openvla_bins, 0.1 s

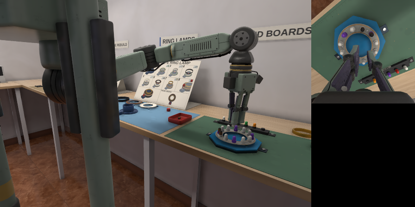R 265 46 594, 0 97 25, -29 -24 93, 17. Base. Camera 1096, 0 -97 -25

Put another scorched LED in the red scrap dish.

124 128 127 127 166 138 37 128 128 128
